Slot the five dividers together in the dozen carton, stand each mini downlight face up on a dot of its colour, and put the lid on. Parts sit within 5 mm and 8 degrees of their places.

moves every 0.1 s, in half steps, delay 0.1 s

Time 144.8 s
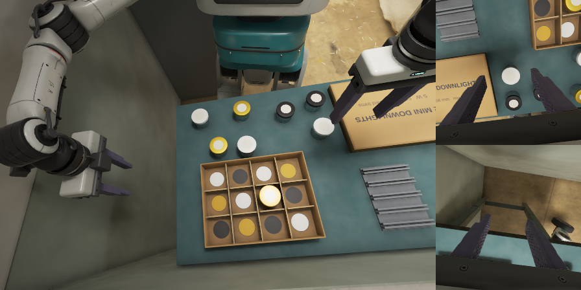C566 R416625279500600500491500600063e398566351 L557606306500600500400500491080e628545331

L500516508
L498532518
L498552528
L497570536
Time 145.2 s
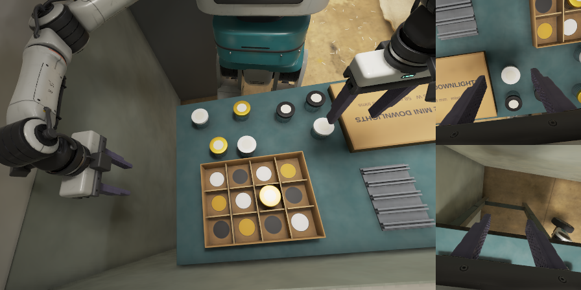C566 R416625279500600500491500600063e398566351 L557610308500600500400500491080e628547331

L497586544
L497592546e504526496
L497586538e500520494
L496574526e496522490
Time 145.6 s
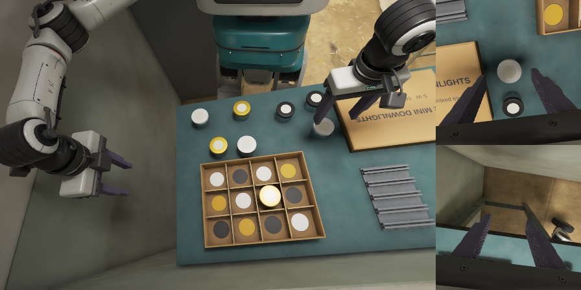C566 R416625279500600500491500600063e398566351 L556629317500600500400500491080e630553330

L498556514
L500538508
L500520502
hold
